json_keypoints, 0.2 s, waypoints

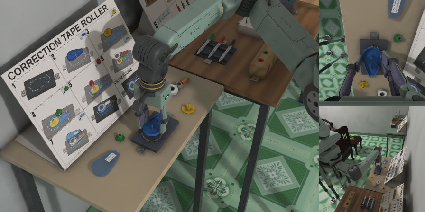R 601 250 838, 0 1 -100, 99 15 0, 49. Camera 61 898 1755, 44 -55 -71, -78 -62 -1
{"arm": {"points": [601.5, 249.4, 958.2, 567.0, 244.8, 838.2, 635.3, 255.1, 838.1]}}

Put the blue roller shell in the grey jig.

{"arm": {"points": [603.0, 245.4, 945.5, 569.7, 240.4, 825.6, 635.7, 250.3, 825.4]}}
